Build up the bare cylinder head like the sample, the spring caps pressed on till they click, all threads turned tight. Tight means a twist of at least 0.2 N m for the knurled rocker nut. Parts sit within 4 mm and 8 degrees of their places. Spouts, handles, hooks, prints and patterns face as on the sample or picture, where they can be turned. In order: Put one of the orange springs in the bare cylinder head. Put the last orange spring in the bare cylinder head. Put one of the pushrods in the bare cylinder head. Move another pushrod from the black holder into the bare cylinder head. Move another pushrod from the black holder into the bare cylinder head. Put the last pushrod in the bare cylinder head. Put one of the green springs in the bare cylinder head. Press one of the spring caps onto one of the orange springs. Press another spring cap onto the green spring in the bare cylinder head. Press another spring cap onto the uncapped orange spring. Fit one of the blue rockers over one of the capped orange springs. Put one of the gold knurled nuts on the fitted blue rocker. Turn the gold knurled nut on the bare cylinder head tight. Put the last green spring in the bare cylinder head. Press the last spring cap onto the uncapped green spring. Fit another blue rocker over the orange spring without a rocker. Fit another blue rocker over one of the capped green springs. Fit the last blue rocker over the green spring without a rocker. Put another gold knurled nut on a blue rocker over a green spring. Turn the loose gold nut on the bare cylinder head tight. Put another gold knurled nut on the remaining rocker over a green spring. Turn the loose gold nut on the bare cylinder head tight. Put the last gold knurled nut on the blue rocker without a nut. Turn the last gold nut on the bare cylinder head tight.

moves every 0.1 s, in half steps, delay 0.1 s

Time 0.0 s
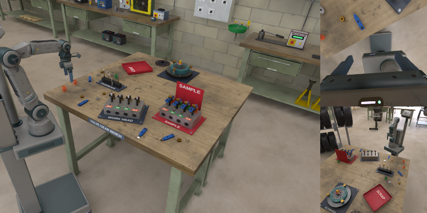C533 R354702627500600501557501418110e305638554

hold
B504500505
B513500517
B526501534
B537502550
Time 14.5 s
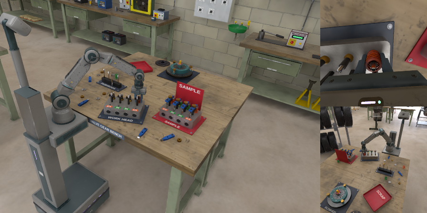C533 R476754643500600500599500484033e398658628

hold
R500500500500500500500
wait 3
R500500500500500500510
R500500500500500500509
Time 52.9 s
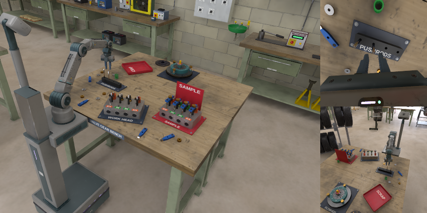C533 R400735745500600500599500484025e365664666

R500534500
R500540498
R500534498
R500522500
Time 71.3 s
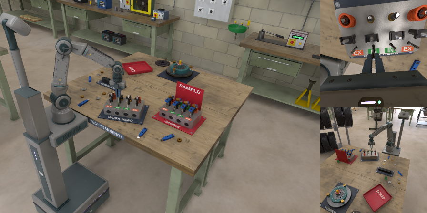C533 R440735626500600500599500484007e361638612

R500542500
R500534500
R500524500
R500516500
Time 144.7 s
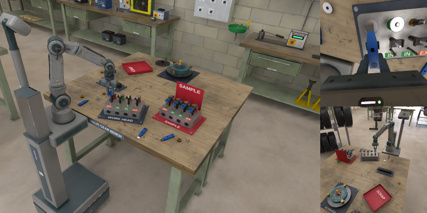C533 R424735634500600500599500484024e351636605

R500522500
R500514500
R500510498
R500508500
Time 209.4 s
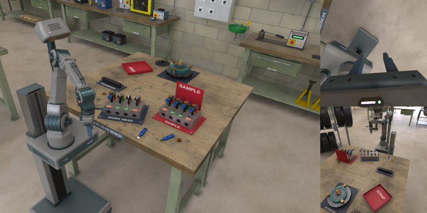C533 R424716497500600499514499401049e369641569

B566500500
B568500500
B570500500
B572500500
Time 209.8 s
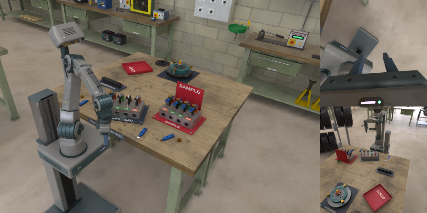C533 R452716479500600499514499401049e400641549

B573500500
B573500500
B573500501
B573500501
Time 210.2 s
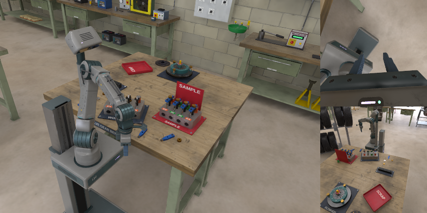C533 R479716462500600499514499401049e427641531

B572500500
B571500500
B569500500
B566500500
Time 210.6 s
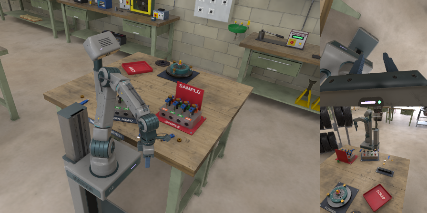C533 R502716447500600499514499401049e447641519

B563500500
B561500500
B558500500
B554500500
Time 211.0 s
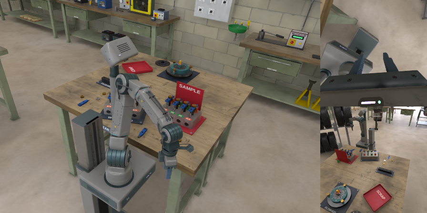C533 R525716432500600499514499401049e470641503

B549500500
B544500500
B539500500
B535500500
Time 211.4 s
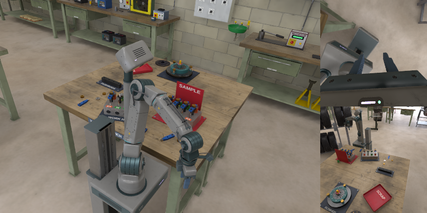C533 R543716421500600500514500401049e489641491

B530500500
B524500500
B518500500
B512500500
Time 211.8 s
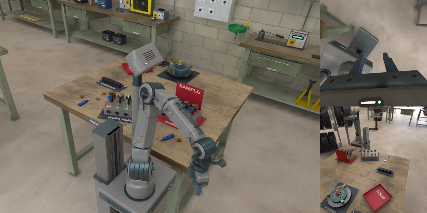C533 R553716414500600500514500401049e500641484

B506500501
hold
hold
hold
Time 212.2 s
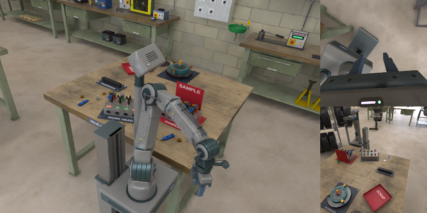C533 R555716413500600499514499401049e503641482

hold
hold
B507500500
B519500500
B533500500
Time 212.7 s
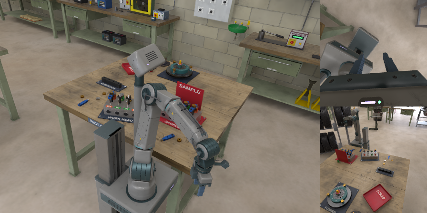C533 R556715413500600499514499401049e504641482

B544500500
B553500500
B559500501
B561500501
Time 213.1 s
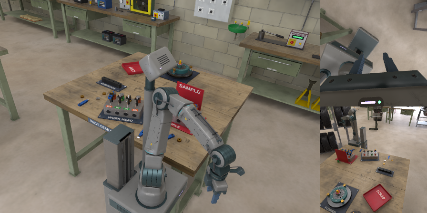C533 R571716403500600499514499401049e519641472

B561500501
B557500501
B550500501
B541500501
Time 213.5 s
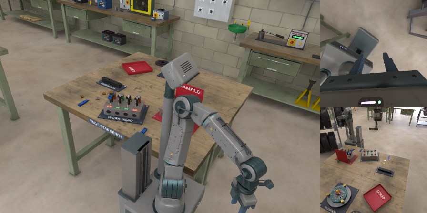C533 R596716387500600500514500401049e545641455

B529500501
B516500500
B505500501
B502500505
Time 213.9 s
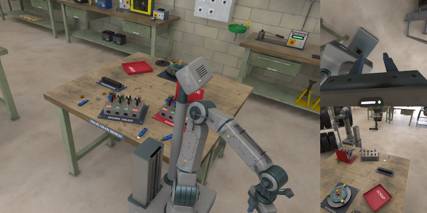C533 R606716382500600500514500401049e553641451

B505500513
B509500521
B513500528
B516501534
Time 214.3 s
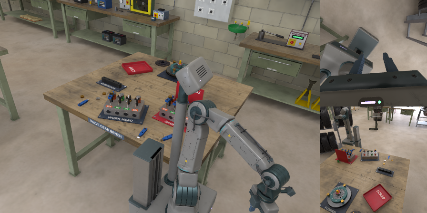C533 R609716383500600500518500402049e554641451

B519501540
B522501545
R500500502 B524501550
B526501556
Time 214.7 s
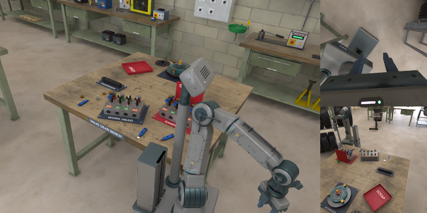C533 R620716389500600499529499404049e558641449

B529502562
B531502567
B533502570
B535502572
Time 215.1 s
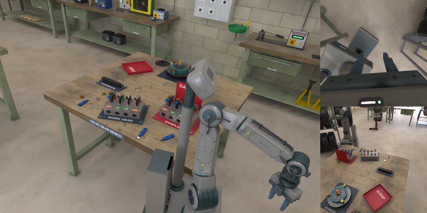C533 R637716401500600500547500412049e565641449

B536503576
B537503580
R500500502 B538503581
B539503581
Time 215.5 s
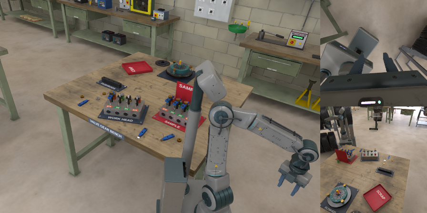C533 R655716420500600500566500425049e574641449

B539503583
B540503583
B539504583
B539504582
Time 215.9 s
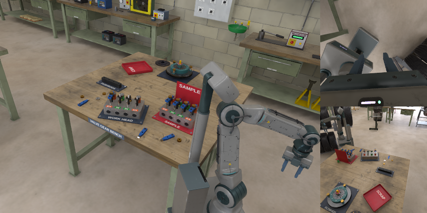C533 R669716444500600500583499444049e583641452

B538503580
B537503575
B536503575
B534503573
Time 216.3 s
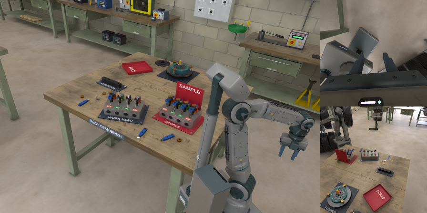C533 R677716471500600500594500466049e591641457

B532503568
B530503563
B529503558
B526502553
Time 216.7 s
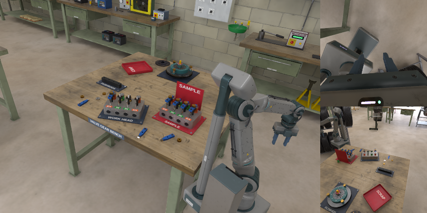C533 R677716495500600500599499487049e597641463

B523502547
B520502543
R502500498 B518502538
B515502531
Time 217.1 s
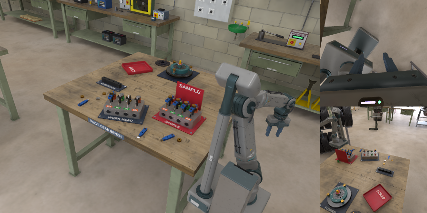C533 R675716513501600500600499502049e600641468

B512501524
B508501517
R500498498 B505501511
B503501507
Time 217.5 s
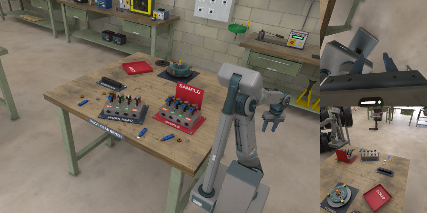C533 R673716521501600500599499510049e602641471

B506501504
B515501502
B527501499
B539501494
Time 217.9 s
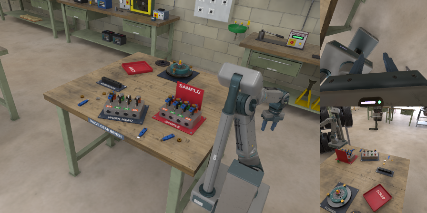C533 R673715524501600500599499512049e603641474

B549500491
B556500490
B561499490
B564499491
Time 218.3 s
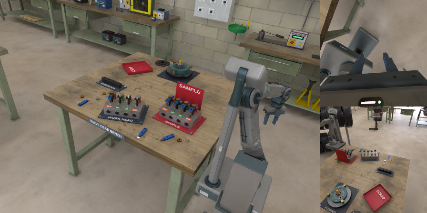C533 R684716542501600500599499513049e614641490

B565499492
B563498494
B558498494
B552498496
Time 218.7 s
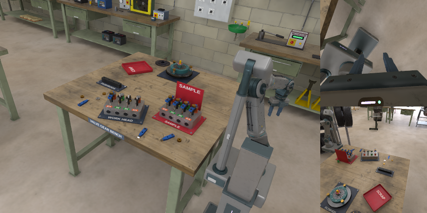C533 R700716565501600500599499512049e630641514

B544498498
B534498499
B523498501
B511498502
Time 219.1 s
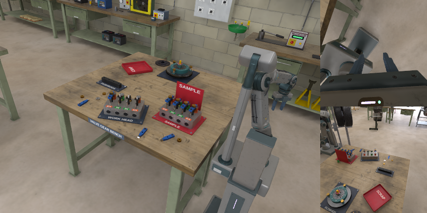C533 R712716581500600500599500511049e641641531

hold
hold
hold
hold
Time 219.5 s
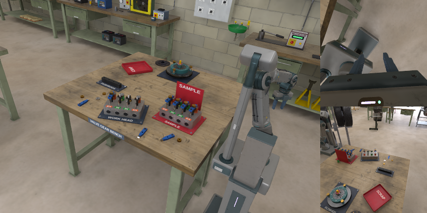C533 R713716583501600500599499511049e642641533

hold
hold
B500500500
Re483508519
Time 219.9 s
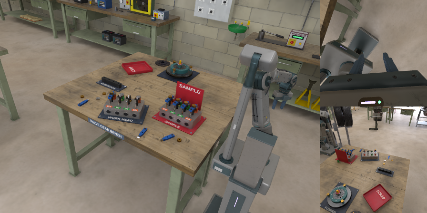C533 R713716583501600500599499511049e642641533

Re471516538
Re468520547
Re468522549
Re471524550
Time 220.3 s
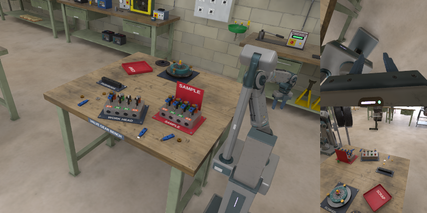C533 R713716583501600500599499511049e637643540

Re471528552
Re474530556
Re474532558
R496498503500498500500e479530549
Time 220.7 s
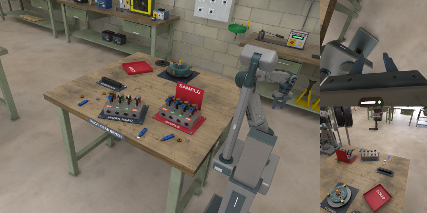C533 R713716583501600500599499511049e631649551

R485490509500490502500e483518519
R471484518500476502500
R449484530502456502500
R431490544502440502500
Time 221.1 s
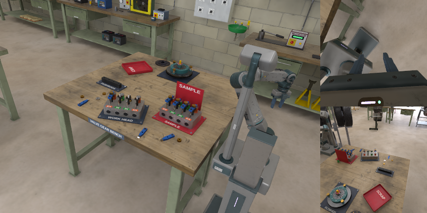C533 R709713586500600500597500525049e625653553

R421496547502432502500
R420500550505432503500
R419504548505432505500
R419506548505432507500e489500474
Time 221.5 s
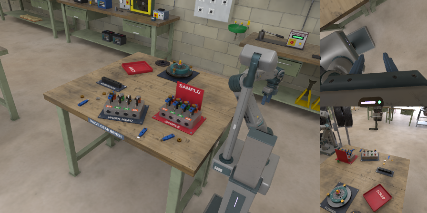C533 R693712595498600502577500564049e622652544

R418508550505432507500e482510493
R416510550504432509500e484512501
R417510546504432511500e503498495
R419512544502432512500e522482490
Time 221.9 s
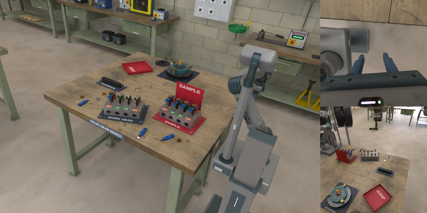C533 R675714606492600502534500594049e619653540

R419514544502432512500e533476494
R417516544500432512500e536480505
R416518542498432511500e532486520
R418520542498434511500e521496535
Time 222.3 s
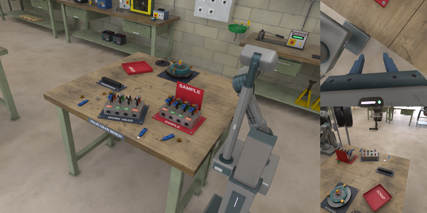C533 R656717616484599497483500599049e625650540

R420522541496434511500e507510546
R420528541496434509500e494522554
R424534539495436507500e482530556
R433540533495442507500e477532553
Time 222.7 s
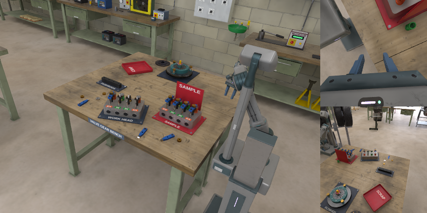C533 R638722624482597484436501577049e627651550

R455544523495460505500e483528542
R476550513496478503500e499514529
R491564504498492502500e504510522
R500580500e494516522
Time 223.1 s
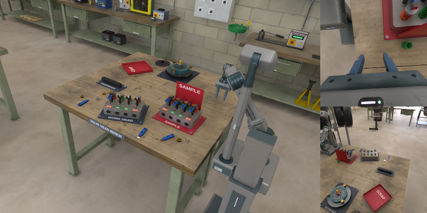C533 R627732630485596475415501553049e623657559

R502588500e499516525
R500578498e502512524
R502556498e501510518
R502534500e505504513
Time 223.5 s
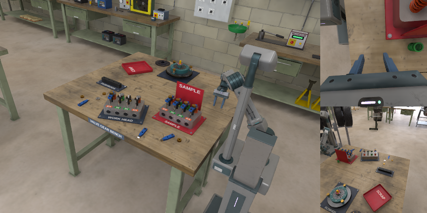C533 R627750630485595474415500552049e623660564

R500514500
hold
hold
R500500500
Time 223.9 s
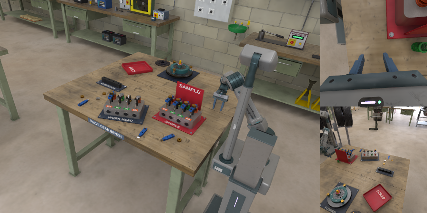C533 R627754630485596475415500553049e624661566

R496500503
R485502509498500502500
R468504516
R450506528498500500500
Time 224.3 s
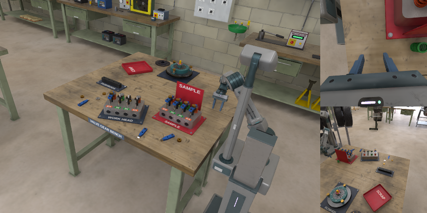C533 R625755630484595475415500553049e623661567

R437506532e475534521
R431506535498502500500e473538521
R431506535e476538525
R432506537e480538526
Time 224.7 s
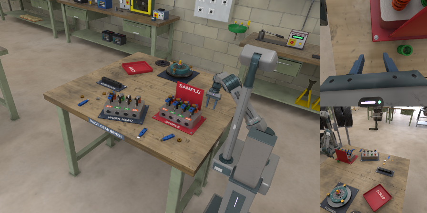C533 R612756637484595473415501553049e619668571

R434508537498502502500e483540528
R437508534e485542527
R444506529
R459504520500500502500
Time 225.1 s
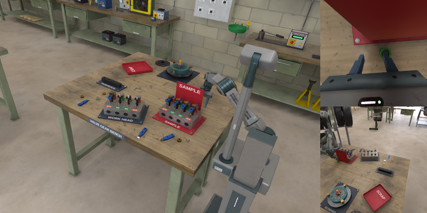C533 R596758645483595472416501554049e614679578

R476502513
R491500506498500502500
hold
hold
